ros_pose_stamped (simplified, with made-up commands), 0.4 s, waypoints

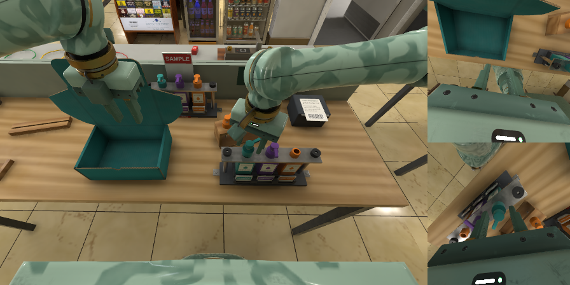R 403 -94 969, 0 1 -100, 46 89 1, 44. L 417 192 1060, 0 0 -100, -9 -100 0, 36. Base. Head 0 55. Camera 142 0 1354, 57 0 -82, 0 -100 0
right_pose: {position: {x: 0.4033, y: -0.0935, z: 0.9690}, orientation: {x: 0.237, y: 0.972, z: 0.008, w: 0.001}}
right_gripper: {position: 0.0441}
left_pose: {position: {x: 0.4170, y: 0.1921, z: 1.0604}, orientation: {x: 0.999, y: -0.045, z: 0.001, w: 0.001}}
left_gripper: {position: 0.0359}
base: {forward: 0.0000, left: 0.0000, turn_left: 0.000}
head: {pan: 0.001, tilt: 0.961}

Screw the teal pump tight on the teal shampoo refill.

right_pose: {position: {x: 0.4036, y: -0.0929, z: 0.9954}, orientation: {x: -0.021, y: 1.000, z: 0.004, w: -0.001}}
left_pose: {position: {x: 0.4169, y: 0.1923, z: 1.0602}, orientation: {x: 0.999, y: -0.045, z: 0.001, w: 0.002}}
base: {forward: -0.0001, left: -0.0001, turn_left: 0.000}
